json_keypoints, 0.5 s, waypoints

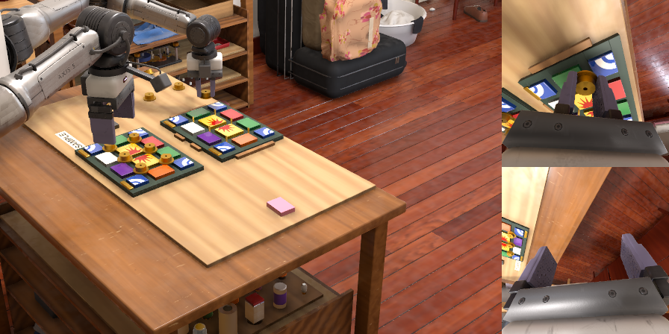R 460 -202 359, 0 0 -100, 0 -100 0, 94. L 431 569 81, 0 0 -100, 97 24 0, 26. Base. Camera 941 -1415 991, -17 85 -49, 98 19 -1
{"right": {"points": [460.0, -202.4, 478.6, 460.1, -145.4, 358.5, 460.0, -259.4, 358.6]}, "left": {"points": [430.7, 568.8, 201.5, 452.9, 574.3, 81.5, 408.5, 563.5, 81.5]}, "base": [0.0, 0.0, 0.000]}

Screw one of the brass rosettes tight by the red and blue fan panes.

{"right": {"points": [460.2, -202.6, 478.6, 460.3, -145.6, 358.6, 460.2, -259.6, 358.6]}, "left": {"points": [462.1, 543.1, 191.0, 477.0, 553.7, 71.0, 446.7, 532.3, 71.1]}, "base": [0.1, -0.1, 0.000]}
